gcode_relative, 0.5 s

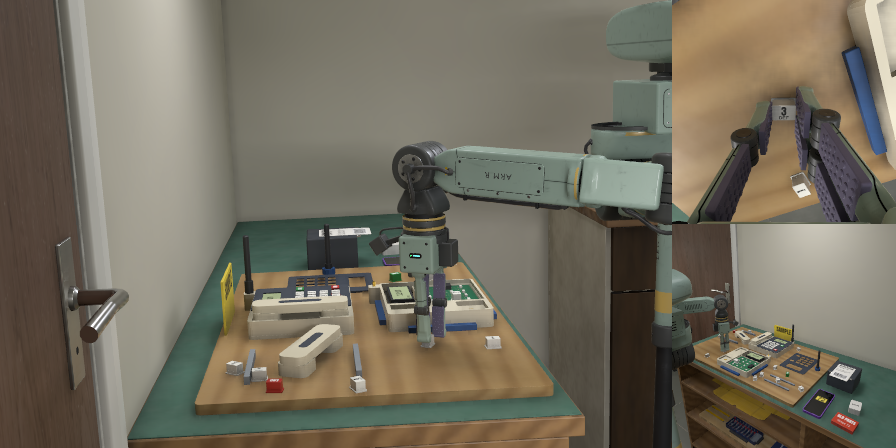R 597 173 43, 0 0 -100, -44 -90 0, 19. Base. Camera 745 1412 436, -1 -98 -18, -100 2 -5

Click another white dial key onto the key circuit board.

G91 G1 X-2.9 Y-27.8 Z40.9 A-0.1 B-0.1 C3.0 S13.6
